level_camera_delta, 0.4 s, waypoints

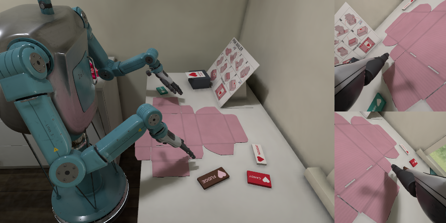R 10 634 536, -21 98 -1, 98 21 5, 28, tips 56 104 74, 26 140 101, 4 153 102. L -11 634 980, -20 98 -1, -98 -20 -5, 30, tips 55 -104 74, 27 -145 95, 4 -153 102. Base. Camera 1446, 1 61 79, 100 -2 0

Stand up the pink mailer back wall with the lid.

R501504497500500500501t500500500i500502497m500500500 L499503499500500500499t500500500i500500500m500500500 B500500500
